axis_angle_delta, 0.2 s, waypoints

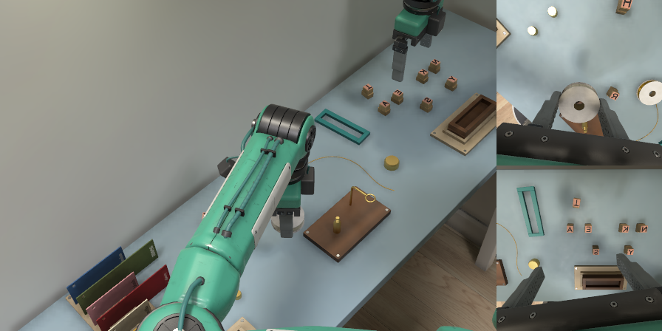R 489 -307 956, 0 0 -100, 0 -100 0, 110. L 508 110 897, 1 0 -100, 53 -85 0, 56. Camera 131 640 1785, 42 -50 -76, -81 -58 -7

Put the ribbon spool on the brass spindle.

right position: 0.0 0.0 0.0
left position: -3.2 -3.9 0.1; rotation: 0.00 0.00 1.00 10.5; gripper: 5.4
